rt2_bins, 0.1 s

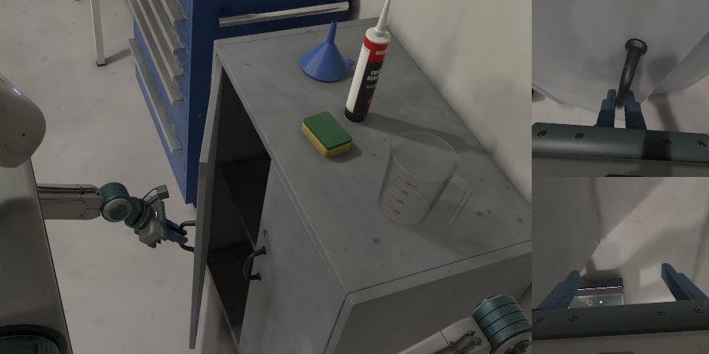R 724 -239 837, 0 0 -100, 0 -100 0, 110. L 441 389 553, 70 -14 -70, -20 -98 0, 12. Camera 147 -521 1853, 32 59 -74, 93 -36 11

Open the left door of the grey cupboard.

0 128 128 128 128 128 128 0 115 139 128 128 128 119 255
